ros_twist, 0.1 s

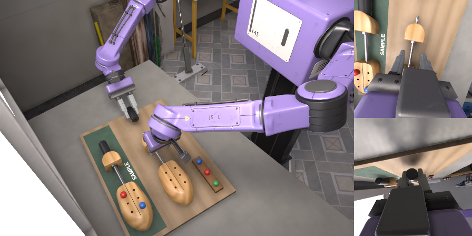R 595 -135 49, 0 71 -70, -100 0 1, 28. L 592 68 82, 0 -34 -94, -100 0 0, 42. Base. Camera 787 528 792, -32 -57 -76, -86 52 -2

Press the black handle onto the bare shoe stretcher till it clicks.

right_twist: {linear: {x: -0.002, y: 0.084, z: -0.006}, angular: {x: 0.00, y: 0.00, z: 0.00}}
right_gripper: {position: 0.000}
left_twist: {linear: {x: 0.000, y: 0.000, z: 0.000}, angular: {x: 0.00, y: 0.00, z: 0.00}}
left_gripper: {position: 0.042}
cmd_vel: {linear: {x: 0.000, y: 0.000}, angular: {z: 0.00}}
